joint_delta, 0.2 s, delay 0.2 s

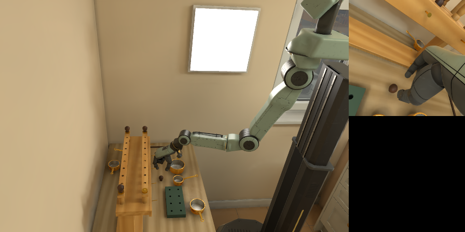R joints 8 13 74 2 -52 -2, 667 -59 100, -1 1 -100, 99 -12 -2, 22, tips 19 28 149, 20 85 150, 8 52 89, -13 48 79. Torso joints 833. Base. Camera 571 1096 1147, 3 -86 -51, -100 -7 5

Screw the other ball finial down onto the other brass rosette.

R497514413504583485499t500500500i499500500m500500500r500500500 B500500500
